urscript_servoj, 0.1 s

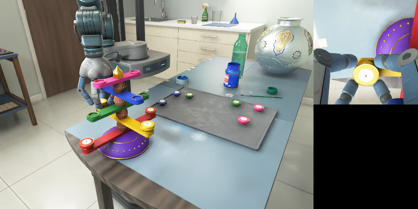R joints 104 -65 20 117 0 43 6, 292 -375 130, 0 0 -100, 71 -70 0, 45, tips 0 -32 157, 32 0 157, 0 32 157, -32 0 158. Torso joints 579. Base. Camera 913 -748 458, -61 66 -45, 73 68 -1
servoj([1.8068, -1.1392, 0.3431, 2.0460, -0.0008, 0.7477, 0.1114])
rq_move(184)
set_thumb([0.000, -0.032, 0.157])
set_index([0.032, 0.000, 0.157])
set_middle([0.000, 0.032, 0.157])
set_ring([-0.032, 0.000, 0.158])
set_torso([0.579])
set_base([0.000, 0.000, 0.0000])

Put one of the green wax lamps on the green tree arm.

rq_move(172)
set_thumb([0.000, -0.035, 0.157])
set_index([0.036, 0.000, 0.157])
set_middle([0.000, 0.036, 0.157])
set_ring([-0.036, 0.000, 0.158])
set_base([0.000, 0.000, -0.0001])
